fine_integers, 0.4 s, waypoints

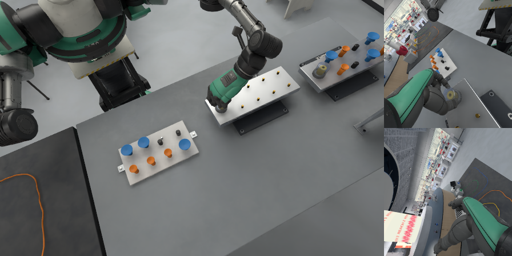R 422 -484 494, 95 -30 10, -26 -91 -32, 96, tips 15 -12 123, 21 106 124, 4 106 125, -13 107 122, -28 104 102. L 565 258 104, 1 3 -100, 17 99 3, 19, tips 22 -23 124, 16 -68 125, 6 -45 63, -10 -42 56, -22 -42 51. Base. Camera 850 22 665, -41 17 -90, 53 85 -8
42182,-48406,49397,-19971,6531,-23191,9600,1493,-1203,12306,2112,10564,12424,394,10632,12533,-1256,10667,12163,-2814,10435,10223,56476,25831,10383,2638,31183,411,1895,2231,-2263,12444,1576,-6781,12494,649,-4536,6272,-978,-4241,5595,-2191,-4155,5099,0,0,0

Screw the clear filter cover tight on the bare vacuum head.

42401,-48484,49294,-19988,6541,-23170,9600,1492,-1200,12307,2112,10562,12425,393,10631,12533,-1256,10666,12164,-2814,10435,10224,56622,25703,10845,2744,31150,445,2284,2216,-1989,12470,1535,-7023,12504,650,-4545,6274,-986,-4259,5566,-2158,-4156,5100,25,-6,-9
